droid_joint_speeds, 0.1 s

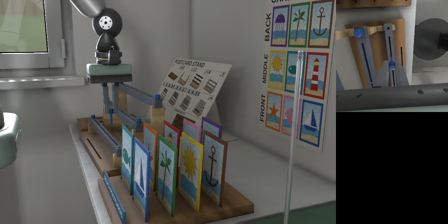R joints 20 10 3 130 -1 40 70, 388 -110 164, 0 0 -100, -100 -5 0, 12. Torso joints 461. Base. Camera 226 -974 348, 35 91 -22, 93 -35 0

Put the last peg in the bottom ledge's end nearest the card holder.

[0.77, 0.30, 0.41, -0.22, -0.17, -0.07, -0.23, 1.00, -0.008, 0.000, 0.000, 0.00]
